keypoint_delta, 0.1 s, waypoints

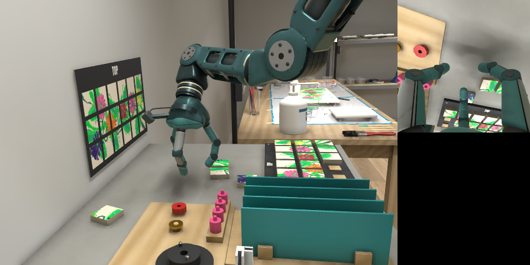R -34 289 763, 0 100 1, 40 -1 92, 65, tips 0 -40 152, 36 21 152, -35 20 152. Base. Camera 366, -1 27 96, 100 5 0

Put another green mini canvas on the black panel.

R501499502498499496502500504t500501500i501500500m500500500 B562496427
